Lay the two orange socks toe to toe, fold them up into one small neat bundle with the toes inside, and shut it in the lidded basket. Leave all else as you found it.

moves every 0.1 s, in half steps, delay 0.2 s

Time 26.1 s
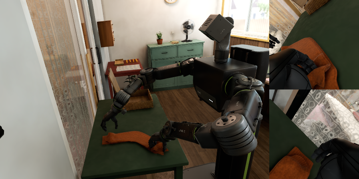C523 R455646467502600501401502485048t513509605i518569605m504570605r489570602l477572592e516594535 L518662433496600505565506424045t512494604i517436605m503436605r489438603l477434592e564585354

R567466663499500508500 L493508509504500504500t501497500i500504500m500505500r500506500l500504500
R569468666499500508500e592476652 L493510509i500504500m500504500r500506500l500504500
R569468666499500508500 L493510509i500504500m500504500r500506500l500504500
R564470651499500506500 L495510509504500504500i500504500m500504500r500506500l500505500
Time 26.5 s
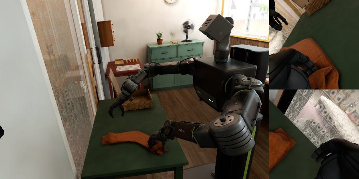C523 R465640492497600500401497485048t513509605i518569605m504570605r489570602l477572592e528592562 L517662435495600506565507424041t512497604i517443605m503443605r489445603l477439592e563586354

R553476626500500504500 L493510509i500504500m500504500r500506500l500505500
R536484587500500502500 L493510509i500503501m500504501r500506499l500506500
R520490548 L493510507504500504500i500503501m500504501r500506499l500506500
L493510507i500504500m500504500r500506500l500506500
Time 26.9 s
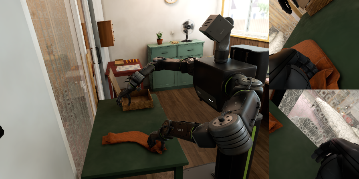C523 R474635514493600499401493485048t513509605i518569605m504570605r489570602l477572592e544588580 L516662436494600506565508424035t511496604i517448605m503449605r489453602l477445592e562587355

L493510507504500504500i500505500m500505500r500505500l500506500
L493508507i500505500m500505500r500505500l500506500
L495508507504500504500i500505500m500504500l500506500
L495508507i501505499m500504500l500506500
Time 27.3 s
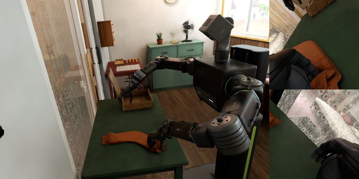C523 R474635517493600499401493485048t513509605i518569605m504570605r489570602l477572592e547588581 L515662437494600507565509424028t512496604i517455605m503455605r489459602l476453592e561588356

L495506507504500504500i501504499m500504500l501505500
L495506507i500503499m500504500
hold
Li500501500
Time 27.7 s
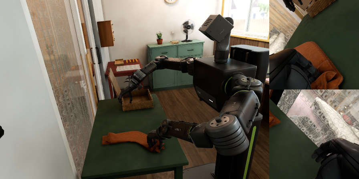C523 R474635517493600499401493485048t513509605i518569605m504570605r489570602l477572592e547588581 L514662438493599508565511425022t512495604i518461604m503461605r489461602l477459592e561588356

L498506502
Lt501486500
Lt502471496i499507497m501504498
Lt504458488i498515492m501509495
Lt504462485i497518490m501509495
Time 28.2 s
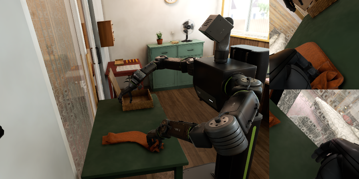C523 R474635517493600499401493485048t513509605i518569605m504570605r489570602l477572592e547588581 L513662439493599508565511425008t512483604i518463604m504463604r489461602l477460592e560589356

Lt504466485
hold
Lt505466484
Lt505465483
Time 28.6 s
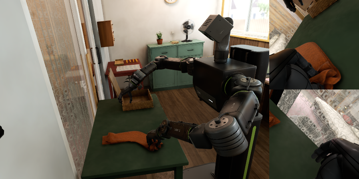C523 R474635517493600499401493485048t513509605i518569605m504570605r489570602l477572592e547588581 L513662439492599509565512425001t512477603i517463603m503464604r489461602l477460592e561589356

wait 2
L500492500500498500500
L496478500498496498500e489474509
L488458505496494496500e483456512
L483442508493490495500
L475436510495486494500
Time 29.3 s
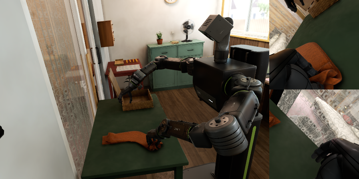C523 R474635517493600499401493485048t513509605i518569605m504570605r489570602l477572592e547588581 L512660439493599508566511425000t512476603i517463604m503464604r489461602l477460592e561588356

L469436513496482496500
R502498498 L469446513498482498500
L475458510500486500500
L485476507500492500500
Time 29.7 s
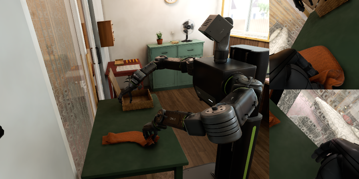C523 R474635517493600499401493485048t513509605i518569605m504570605r489570602l477572592e547588581 L507649441495600505573507432000t512476603i517463604m503464604r489461602l477460592e557579360

L494488503
L500496500500498500500
hold
hold
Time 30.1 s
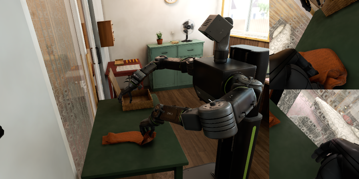C523 R474635517493600499401493485048t513509605i518569605m504570605r489570602l477572592e547588581 L505646442495600505575507434000t512476603i517463604m503464604r489461602l477460592e556577361

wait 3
L502500498
hold
hold
L494494501500496500500
L482488506500490500500
L463478515500480500500
L446470523500470500500
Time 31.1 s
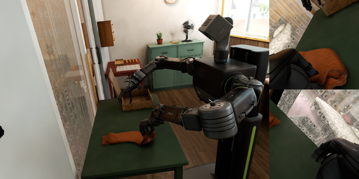C523 R474635517493600499401493485048t513509605i518569605m504570605r489570602l477572592e547588581 L504646442495600505576507436000t512476603i517463604m503464604r489461602l477460592e555577361

L426466531500458502500e453490558
L411466538500450502500
L401474541500446502500
L397486543500444502500
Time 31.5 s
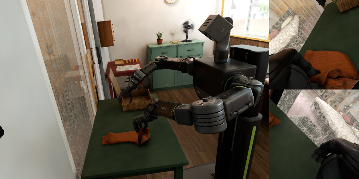C523 R474635517493600499401493485048t513509605i518569605m504570605r489570602l477572592e547588581 L493641446494600504588507453000t512476603i517463604m503463604r489461602l477460592e549576369

L397504543500442502500
L399520543500444502500
L405536539500448502500e452536619
L415550534500452502500
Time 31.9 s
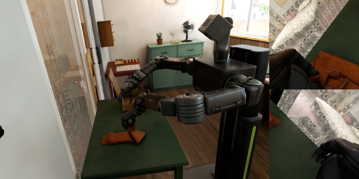C523 R474635517493600499401493485048t513509605i518569605m504570605r489570602l477572592e547588581 L476640453494600502598506483000t511476603i517463604m503463605r489461602l477460592e539579385

L430560528498460502500
L446564523500468502500
L463562515500478502500
L477554508500486502500
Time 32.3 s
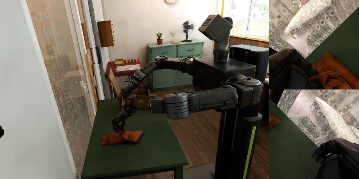C523 R474635517493600499401493485048t513509605i518569605m504570605r489570602l477572592e547587581 L463650459494600500600506507000t511476603i517463604m503463605r489461602l477460592e534586402

L488540503498492502500
L494528501
L498514500
hold
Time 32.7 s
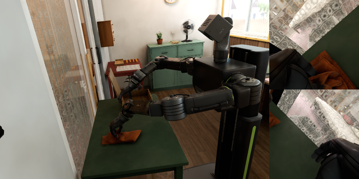C523 R474635517493600499401493485048t513509605i518569605m504570605r489570602l477572592e547587581 L459657460494600499599507514000t511476603i517463604m503463605r489461602l477460592e534592409

hold
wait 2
Rt500501500i500499500r500499500l500499500 Lt506467485i497516490m501508495l499499500
Rt500507500i500496500m500498500 Lt504480493i500502498m500496499r499491502l497493501e502512500
Rt500501500i500499500m500499500 Lt502502501i501481503m500481502r499476502l497477502
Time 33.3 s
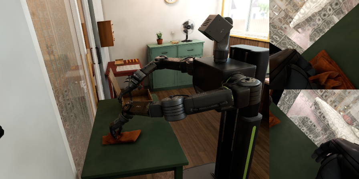C523 R474635517493600499401493485048t513509605i518569605m504570605r489570602l477572592e547588581 L459658460493600499599507514000t511476603i517463604m503463605r489461602l477460592e534593410

L502498498t501518502i501471502m500467502r500470501l500470500
Lt501522502i500471500m500473500r501481499
Lt500515500i499482499m500485498r502493498
Lt500505499i499493499m500496498r501496498l502496499
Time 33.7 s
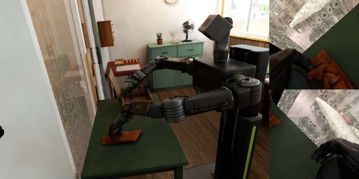C523 R474635517493600499401493485044t513511605i518568605m504569605r490569602l477571592e547588581 L459658460493600499599507514021t512478604i519446606m503443607r488440604l474439594e534594409

Li499499500l501498499
hold
Lm500501500
hold
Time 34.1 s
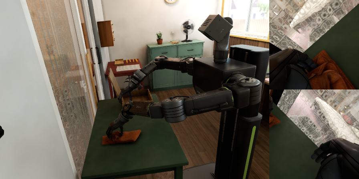C523 R474635517493600499401493485046t513510605i518568605m504569605r490569602l477571592e547588581 L459658460493600499599507514051t513492604i518429605m503429605r489430602l477427592e534594409

L504496498e500510502
L504490496e502510496
L507482489
L510468481
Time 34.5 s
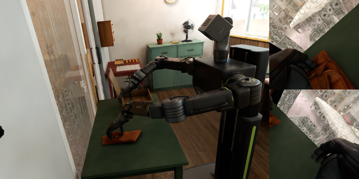C523 R474635517493600499401493485046t513510605i518568605m504569605r490569602l477571592e547587581 L459658460493600499599507514050t512492604i518429606m503430605r489429602l477427592e534595409

L515452470
R503498494 L522440456
R506500481500502502500 L532436437
R511504461500504504500 L541436416502502498500e519456404
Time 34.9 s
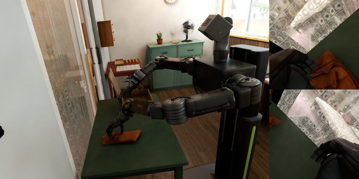C523 R474635517493600499401493485046t513510605i518568605m504569605r490569602l477571592e547587581 L461651456493600499599507514050t512492604i518429606m503430605r489429602l477427592e535592402

R516510432501506506500 L553442395502504498500e534456385
R521514404501510506500 L559450378502506496500e547460373
R527518377499512508500 L566456366500508496500e564464368
R529520359499514510500e409516404 L570460359499510494500
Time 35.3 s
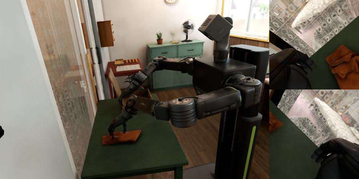C523 R476637508491600500401491488046t513510605i518568605m504569605r490569602l477571592e541589577 L468642441493600500599507512050t512492604i518429606m503430605r489429602l477427592e540585384

R533522350497514512500e403494384 L571462355499510494500
R533522350499514512500e399452362 L573464355499510494500
R533528358499512510500e408426346 L573464355499508494500
R529532373501512508500 L573464355499508494500
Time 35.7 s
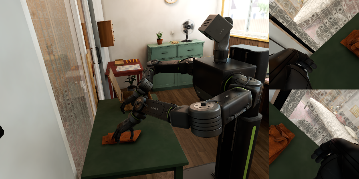C523 R480640487486599500401486495046t513510605i518568605m504569605r490569602l477571592e530591565 L478636421495600500600505507050t512492604i518429606m503430605r489429602l477427592e550580367

R525532393e449438356 L573462355502508496500
R521534416498506504500e467460380 L572466359502508496500
R513528443e482476413 L565468372500508496500
R509520463e491488443 L554470391500508496500
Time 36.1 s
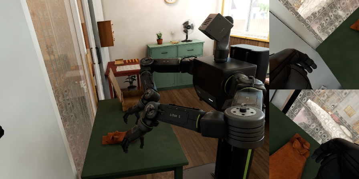C523 R485646465481598501402481501046t513510605i518568605m504569605r490569602l477571592e516579535 L491630394498600501600502502050t512492604i518429606m503430605r489429602l477427592e574577347

L541478418
R503504494 L527484445500504498500
L515492470
hold
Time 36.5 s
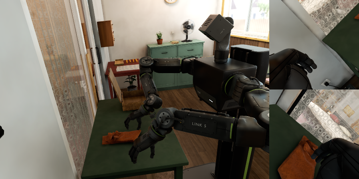C523 R485649460481598501402481502046t513510605i518568605m504569605r490569602l477571592e514577528 L498626378499600501600501498050t512492604i518429606m503430605r489429602l477427592e588578341

hold
L502498502
hold
hold
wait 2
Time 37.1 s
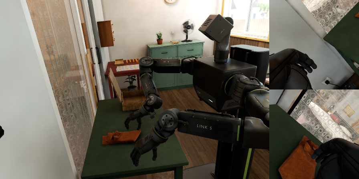C523 R486649460481598501402481502046t513510605i518568605m504569605r490569602l477571592e514577528 L499626377500600501600500498050t512492604i518429606m503430605r489429602l477427592e590578341

R501500506 L501496506
hold
hold
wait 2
R506508503e499500494
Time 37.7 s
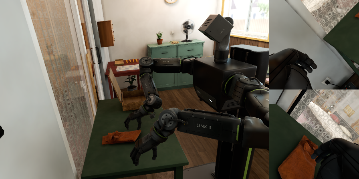C523 R485649461481598501402481502046t513510605i518568605m504569605r490569602l477571592e514577528 L499625377500600501600500498050t512492604i518429606m503430605r489429602l477427592e590578341

R512520505500498500500e499498490
R517534507e498498480
R519544506500496500500e498496476
R514548505e497498470
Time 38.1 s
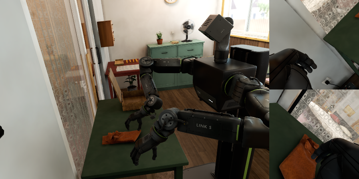C523 R487652461481598501402481502046t513510605i518568605m504569605r490569602l477571592e514577527 L499625377500600501600500498050t512492604i518429606m503430605r489429602l477427592e590578341

R510546505e497506472
R504538504
R502528504
hold
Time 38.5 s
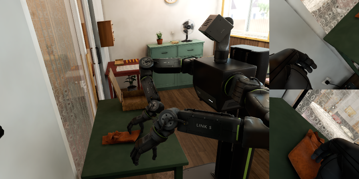C523 R488660461481598501402481500046t513510605i518568605m504569605r490569602l477571592e514577523 L499625377500600501600500498050t512492604i518429606m503430605r489429602l477427592e590578341

R502508502
hold
hold
hold
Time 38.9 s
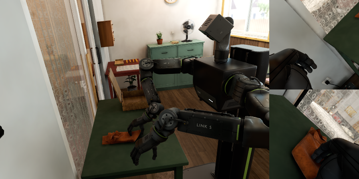C523 R489661461481598501402481500045t512511604i518568605m504569605r490569602l477571592e514579523 L499625377499600501600501498050t512492604i518429606m503430605r489429602l477427592e590578341

R498504502t501500500i500499500m500499500r500499500
Rt500504500i500495500m500495500r500495500l500496500
R496504502
R494504503i500495500m500495500r500495500l500497500
R492504503t500505500i500495500m500495500r500495500l500497500
R492504503i500495500m500495500r500495500l500497500
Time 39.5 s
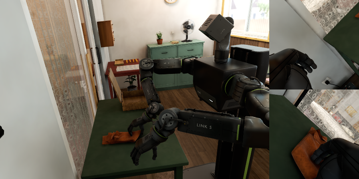C523 R488662461481598501402481500040t512512604i518564605m504565605r490565602l477567592e514579523 L499625377499600501600501498050t512492604i518429606m503430605r489429602l477427592e589578341

R492504503i500495500m500495500r500495500l500496500
R492502503t501505500i500495500m500495500r500495500l500496500
R490502503i500495500m500494500r500495500l500496500
R492502503t501505500i500495500m500494500r500495500l500496500
